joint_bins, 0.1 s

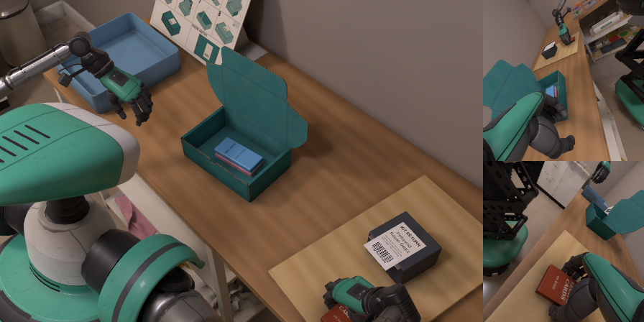R joints 66 108 -74 105 136 -66 -95, 346 -446 26, 0 0 -100, 25 97 0, 63, tips 15 8 124, 21 83 125, 4 88 125, -12 85 122, -27 85 109. L joints 70 78 -42 114 117 -80 -44, 435 249 170, -1 0 -100, -19 98 0, 35, tips 15 -22 124, 21 -72 125, 4 -72 125, -12 -72 122, -27 -74 109. Torso joints 165. Base. Camera -155 -641 1157, 49 43 -76, 60 -79 -6

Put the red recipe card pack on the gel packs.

128 128 128 128 128 128 128 140 128 129 128 128 127 128 128 127 128 128 127 128 128 128 128 128 128 128 128 128 128 128 94 128 128 128 128 128 128 128 128 128 128 128 128 128 128 128 128 128 128 128
